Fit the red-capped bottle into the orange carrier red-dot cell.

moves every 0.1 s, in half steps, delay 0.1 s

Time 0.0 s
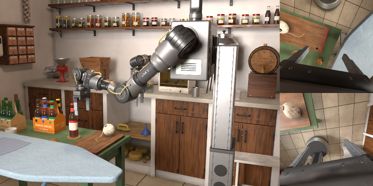C509 R497598728500600500536500593110e546516759 L417589638500600500464500407110e480552596

hold
L499498498
L493496501499506506500
L483490501497514512500
L473482501496526521500
L462474504494536528500
L456466509489546534500
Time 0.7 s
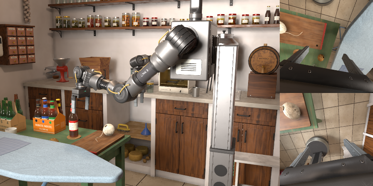C509 R497598728500600500536500593110e546516759 L413587639490599499454494412110e479552595

L451458516487558541500
L456454525482570545500
L465452533477582549500
L477450541471592551500e472492458
L490446549467600552500
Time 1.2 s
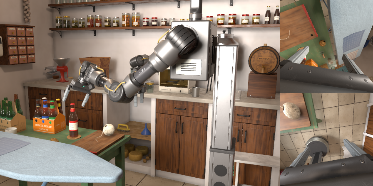C509 R497598728500600500536500593110e546516759 L403576644453588501422459453110e475551588

L500434551464602554500
L507418548466596557500e446462428
L513402536473586559500e434438417
L527404522477576554500e431426409
L545426502475572545500e436418406
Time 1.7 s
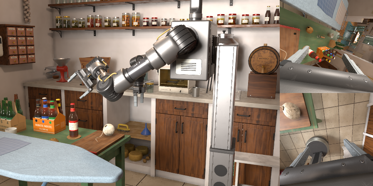C509 R497598728500600500536500593110e546516759 L404557655426561529446421530110e463543572

L558462477469570535500e443410395
L549510433466558519500e454404381
L525548381466538499500e465396369
L498572333471514480500e486402366
L485578298473494465500e500404365
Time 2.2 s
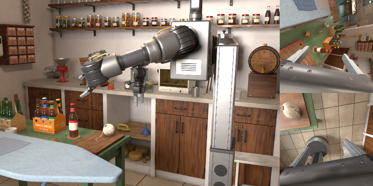C509 R498598728500600500536500593110e546516759 L415556640434559547484428567110e450521546

L492578277475480459500e515412368
L508568265477470455500e529416372
L528560264481464454500e544426378
L546548275484458454500e550434386
L563542290487454454500e556448400
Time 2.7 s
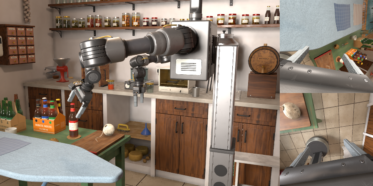C509 R497598728500600500536500593110e546516759 L416574585453585522449453572110e455501513

L576534310490452455500e559458410
L587528332492454458500e562470420
L591520357495456461500e561476429
L589516384496460465500e554482442
L583512409498464468500e548488452
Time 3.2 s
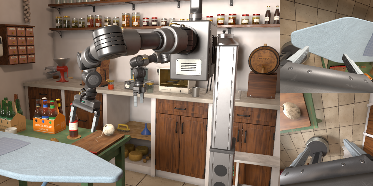C509 R497598728500600500536500593110e546516759 L436581543481598503414482548110e470491490

L572510430497468474500e540492461
L559508449499474480500e532498472
L542504467499482486500e524500481
L524502481501490492500e511500489
L509500493
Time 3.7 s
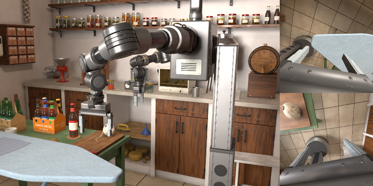C509 R497598728500600500536500593110e546516759 L452583528499600500404499528110e480490481

hold
hold
hold
B500500499
B501500494
B502500487
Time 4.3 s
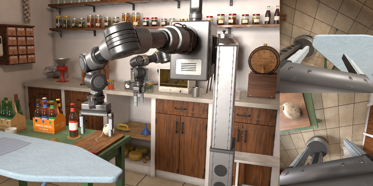C509 R498598728500600500536500593110e546516759 L452584528500600500404500528110e481489481

B502500480
B503500474
R502500503 L500500503 B504500468
L500500503 B505500461
B505500455
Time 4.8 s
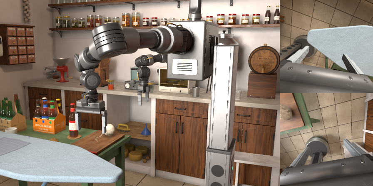C509 R507598735500600500544500590110e556516762 L444584540500600501407500536110e470489489

B506500449
B507500444
B508500438
L500498503 B508499434
R503500500 B508499429
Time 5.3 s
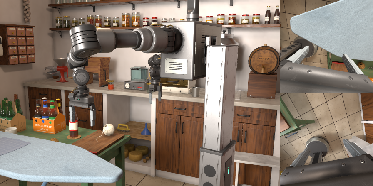C509 R530598748500600500561500579110e582516765 L429584570500600501416500554110e446489513

R503500500 B509499425
B509499422
L501500502 B510499420
B510499416
B510499415
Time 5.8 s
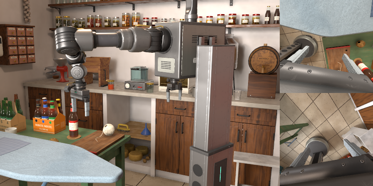C509 R566598759500600500580500559110e620516760 L420584615500600501434500575110e420489555

B510499412
R503500500 B511499412
B511499411
B511499412
B510499413
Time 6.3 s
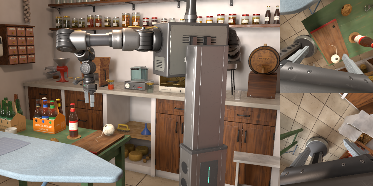C509 R609598758500600500595500531110e660516742 L425584668500600500461500592110e406489611

B510499414
B510499415
B510499417
B510499419
B510499422
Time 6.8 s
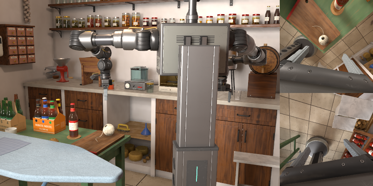C509 R648598744500600500600500500110e692516713 L445584715500600500491500600110e410489666

B509499426
B508499429
B507499434
B507499439
B507499444
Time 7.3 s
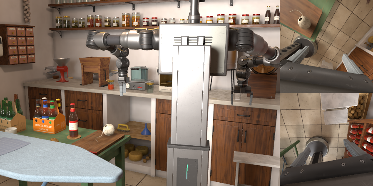C509 R676598724500600500597500475110e711516682 L472584748500600500517500599110e426489711

R498500501 L499500498 B506499449
B505499455
B505499461
R499498498 B504499468
B503499474
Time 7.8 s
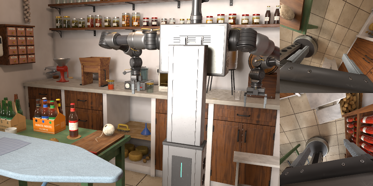C509 R691598707500600500591500459110e719516658 L494584765500600500533500594110e444489738

L497500500 B502499481
L496500498 B501499488
R497500502 B501499494
B502499500
B506500508
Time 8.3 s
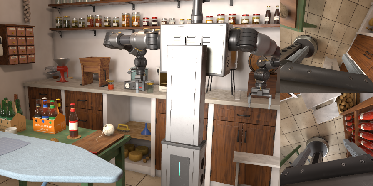C509 R694598702500600500589500454110e720516650 L501584769500600500538500593110e451490746

B511500516
B516500524
L500502503498500501500 B521500532
B526501540
R498500504 B531501547
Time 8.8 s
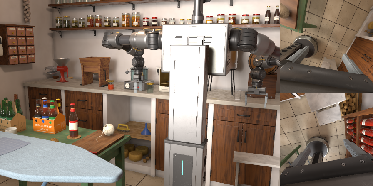C509 R693598716500600500592500460110e722516664 L496583771500600500532500595110e448490745

B535502553
L498500501 B540502559
B544503565
B548503568
L498502501 B552504573
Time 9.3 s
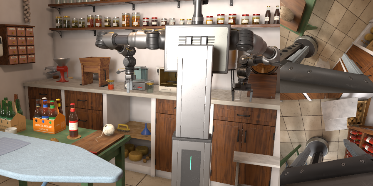C509 R683598757500600500598500478110e722516708 L478583773500600500513500599110e437489739

B554504577
R497500502 L497502500 B557505581
B559505582
B562506585
B563506586
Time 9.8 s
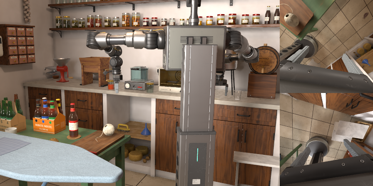C509 R654598812500600500600500506110e705516774 L454583770500600500485500599110e424490726

B564506586
B565506585
B565506586
L498500497 B566506587
B565506586
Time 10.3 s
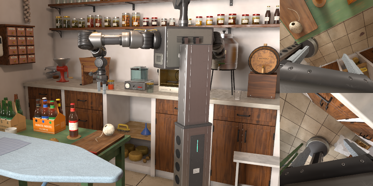C509 R604599862500600500593500538110e665516842 L428583758500600500455500589110e413490708

B564506584
B563506583
B561506579
B559505577
B557505575
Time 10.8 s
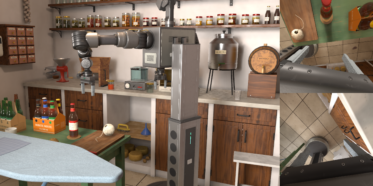C509 R543599893500600500577500564110e607516893 L406584740500600500429500571110e408490687

B554505571
B552505568
B547504560
L502500499 B544503555
R504498499 B540503549
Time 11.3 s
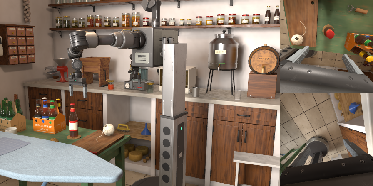C509 R487599903500600500558500582110e547516920 L394584721500600500414500551110e410490669

L503498500 B535503545
B530502537
B526502530
R504498499 B522501522
L501498502 B516501517
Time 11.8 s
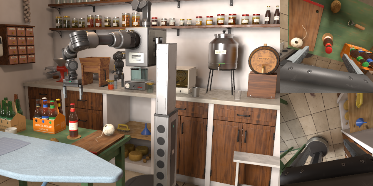C509 R452598902500600500544500590110e506516929 L389584707500600500407500536110e413490658

L501498504 B511501511
B506501507
R506498501
hold
hold
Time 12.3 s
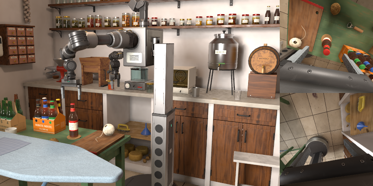C509 R445598903500600500542500591110e495516931 L387584706500600500406500534110e412489657

hold
hold
hold
hold
hold
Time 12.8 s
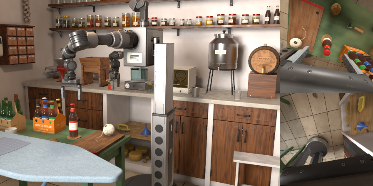C509 R445598902500600500541500591110e495516931 L388584705500600500406500533110e413489657

hold
hold
hold
L501504507500500500460 B500500500
L500508516500500500460
L501518524500500500460
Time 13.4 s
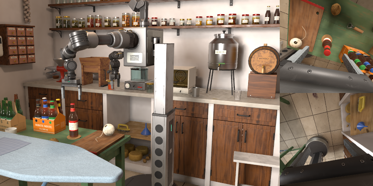C509 R445598902500600500541500591110e495516931 L388584706500600500406500533106e413490657

L500530528
L499548521
L499562511
L501566502
L502560499
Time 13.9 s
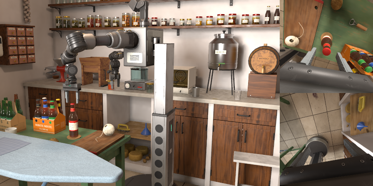C509 R445598902500600500541500591110e495516931 L388593711500600500406501533066e407493662

L502544499
L501528502
L500512503
hold
hold
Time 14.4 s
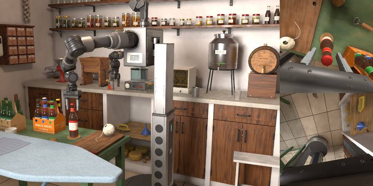C509 R445598902500600500541500591110e495516931 L388603711500600500406500533066e405497665

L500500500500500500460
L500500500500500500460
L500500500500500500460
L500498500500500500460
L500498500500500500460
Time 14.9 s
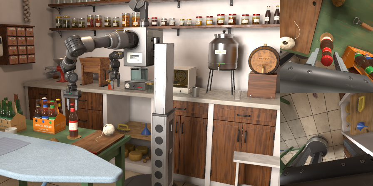C509 R445598902500600500541500591110e495516931 L388603711500600500406500533040e405497665

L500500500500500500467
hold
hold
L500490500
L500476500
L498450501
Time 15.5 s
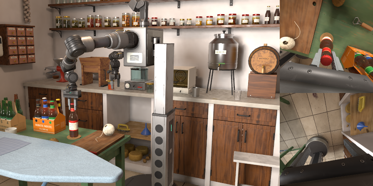C509 R445598902500600500541500591110e495516931 L388603711500600500406501533029e405497665

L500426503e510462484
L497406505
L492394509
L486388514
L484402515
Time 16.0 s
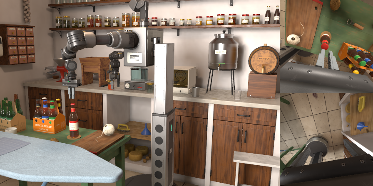C509 R445598902500600500541500591110e495516931 L387582712500600500406500533005e408489661

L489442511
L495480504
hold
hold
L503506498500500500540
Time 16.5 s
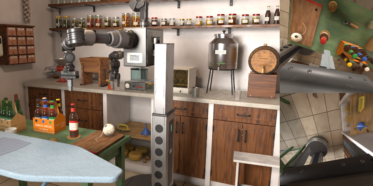C509 R445598902500600500541500591110e495516931 L384571714500600500406500533000e408485662

L508512497500500500540
L511520494500500500540
L512526493500500500540
L509532493500500500534
L508538494
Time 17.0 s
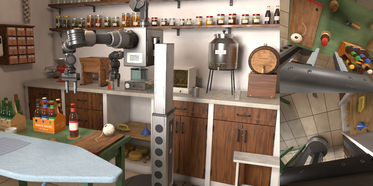C509 R445598902500600500541500591110e495516931 L386576713500600500406500533053e408486661

L506550495
L506562495
L505574496
L503578498
L502576499
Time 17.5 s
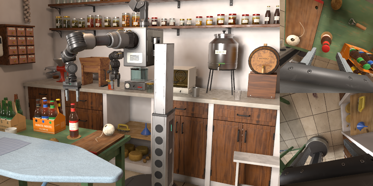C509 R445598902500600500541500591110e495516931 L388590712501600500406501533066e407492662

L502566499501500502489e488520514
L500548500e490514513
L501528502
L501514502
hold
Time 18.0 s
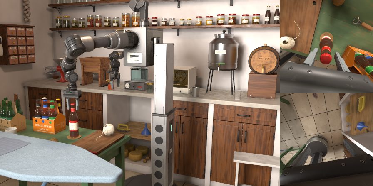C509 R445598902500600500541500591110e495516931 L388603712500600500406500533055e405497665

hold
L502500499500500500460
L502500499500500500460
L500500500500500500460
hold
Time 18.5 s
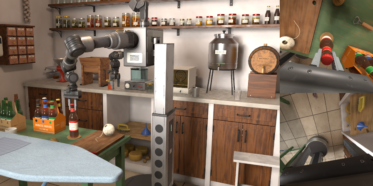C509 R445598902500600500541500591110e495516931 L388604711500600500406500533030e405497665

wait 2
L500488500
L500474500
L498450501
L498426504
L496400508
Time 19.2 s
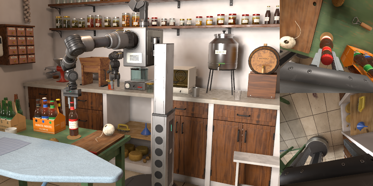C509 R445598902500600500541500591110e495516931 L388599711500600500406500533030e406496664

L491386512
L485382517
L481386520e496448508
L473386527e490430516
L466390532e484418531
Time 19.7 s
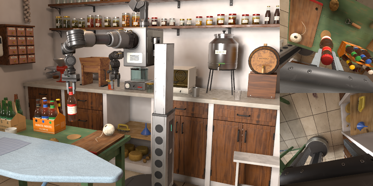C509 R445598902500600500541500591110e495516931 L385573714501600500406501533030e407486662

L460392539e481410540
L453398547e478410550
L447410555e476416560
L437420562e471422574
L431434567e469436583
